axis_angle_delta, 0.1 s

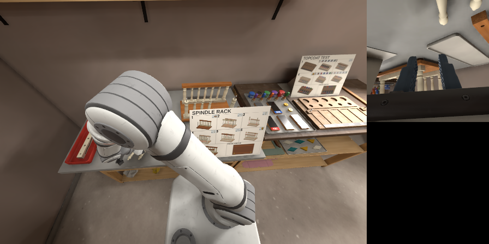R 318 379 110, 63 -34 -70, 48 88 0, 30. Base. Camera -1 156 706, 62 5 -79, 8 -100 0

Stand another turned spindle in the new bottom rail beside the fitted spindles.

position: -3.5 3.4 -2.7; rotation: -0.32 -0.66 0.68 8.5
base: 0.0 0.0 0.0
